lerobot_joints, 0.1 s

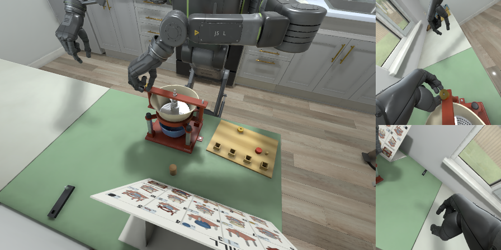R joints 98 89 -87 125 71 -67 41, 414 -374 230, 0 0 -100, 100 -1 0, 16, tips 15 25 124, 15 69 125, 7 44 74, -10 40 66, -21 39 60. L joints 97 18 -93 94 89 -51 7, 465 -87 203, 1 0 -100, -34 94 -1, 7, tips 8 -39 122, 24 -62 126, 7 -61 125, -10 -40 65, -21 -39 59. Torso joints 271. Base. Camera 866 191 562, -62 -19 -76, -32 95 3
{"right_j1.pos": 97.7, "right_j2.pos": 88.7, "right_j3.pos": -86.7, "right_j4.pos": 125.2, "right_j5.pos": 71.1, "right_j6.pos": -66.9, "right_j7.pos": 41.0, "right_grip.pos": 17, "right_thumb_x.pos": 15.4, "right_thumb_y.pos": 25.1, "right_thumb_z.pos": 124.3, "right_index_x.pos": 15.3, "right_index_y.pos": 68.7, "right_index_z.pos": 125.5, "right_middle_x.pos": 6.5, "right_middle_y.pos": 43.5, "right_middle_z.pos": 74.0, "right_ring_x.pos": -10.0, "right_ring_y.pos": 39.9, "right_ring_z.pos": 65.9, "right_little_x.pos": -21.2, "right_little_y.pos": 38.7, "right_little_z.pos": 59.8, "left_j1.pos": 97.0, "left_j2.pos": 18.2, "left_j3.pos": -93.0, "left_j4.pos": 93.7, "left_j5.pos": 88.9, "left_j6.pos": -50.6, "left_j7.pos": 6.9, "left_grip.pos": 7, "left_thumb_x.pos": 8.5, "left_thumb_y.pos": -39.1, "left_thumb_z.pos": 122.1, "left_index_x.pos": 23.7, "left_index_y.pos": -61.7, "left_index_z.pos": 125.5, "left_middle_x.pos": 6.5, "left_middle_y.pos": -60.8, "left_middle_z.pos": 125.1, "left_ring_x.pos": -9.8, "left_ring_y.pos": -39.9, "left_ring_z.pos": 64.8, "left_little_x.pos": -21.5, "left_little_y.pos": -39.3, "left_little_z.pos": 58.7, "t1.pos": 271.0, "forward.pos": 0.0, "left.pos": 0.0, "turn_left.pos": 0.0}

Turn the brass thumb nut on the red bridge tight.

{"right_j1.pos": 97.8, "right_j2.pos": 88.7, "right_j3.pos": -86.7, "right_j4.pos": 125.4, "right_j5.pos": 71.0, "right_j6.pos": -67.0, "right_j7.pos": 41.1, "right_grip.pos": 17, "right_thumb_x.pos": 15.3, "right_thumb_y.pos": 25.3, "right_thumb_z.pos": 124.3, "right_index_x.pos": 15.7, "right_index_y.pos": 68.5, "right_index_z.pos": 125.3, "right_middle_x.pos": 6.5, "right_middle_y.pos": 43.7, "right_middle_z.pos": 73.5, "right_ring_x.pos": -10.0, "right_ring_y.pos": 39.9, "right_ring_z.pos": 65.8, "right_little_x.pos": -20.9, "right_little_y.pos": 38.6, "right_little_z.pos": 59.9, "left_j1.pos": 97.0, "left_j2.pos": 18.4, "left_j3.pos": -93.3, "left_j4.pos": 94.7, "left_j5.pos": 88.7, "left_j6.pos": -50.8, "left_j7.pos": 7.7, "left_grip.pos": 22, "left_thumb_x.pos": 19.4, "left_thumb_y.pos": -25.1, "left_thumb_z.pos": 126.1, "left_index_x.pos": 23.7, "left_index_y.pos": -62.7, "left_index_z.pos": 125.5, "left_middle_x.pos": 6.5, "left_middle_y.pos": -61.5, "left_middle_z.pos": 126.0, "left_ring_x.pos": -9.8, "left_ring_y.pos": -39.9, "left_ring_z.pos": 66.5, "left_little_x.pos": -21.4, "left_little_y.pos": -39.4, "left_little_z.pos": 59.4, "t1.pos": 270.9, "forward.pos": 0.0, "left.pos": 0.0, "turn_left.pos": 0.0}
